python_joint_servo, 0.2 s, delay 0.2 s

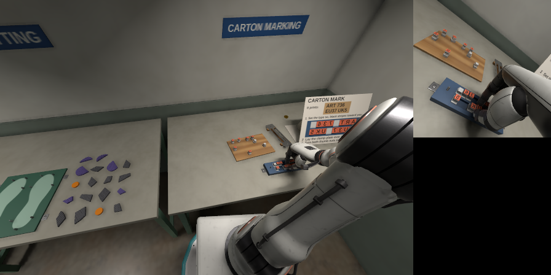R joints 57 12 127 53 44 -125, 423 -315 49, 4 0 -100, 100 7 4, 0, tips 22 51 176, 23 80 178, 9 64 89, -15 61 80, -31 59 72. Torso joints 463. Base. Camera 20 151 729, 67 -3 -74, -5 -100 0
arm.servo_j([0.999, 0.209, 2.225, 0.924, 0.765, -2.173])
arm.gripper.move(0.000)
arm.move_thumb(0.022, 0.051, 0.176)
arm.move_index(0.023, 0.080, 0.178)
arm.move_middle(0.009, 0.064, 0.089)
arm.move_ring(-0.015, 0.061, 0.080)
arm.move_little(-0.031, 0.059, 0.072)
torso.move(0.463)
base.move(0.000, 0.000, 0.000)

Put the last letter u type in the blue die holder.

arm.servo_j([0.988, 0.187, 2.256, 0.944, 0.752, -2.180])
arm.move_thumb(0.023, 0.060, 0.173)
arm.move_index(0.024, 0.071, 0.175)
arm.move_middle(0.009, 0.063, 0.089)
arm.move_little(-0.030, 0.059, 0.073)
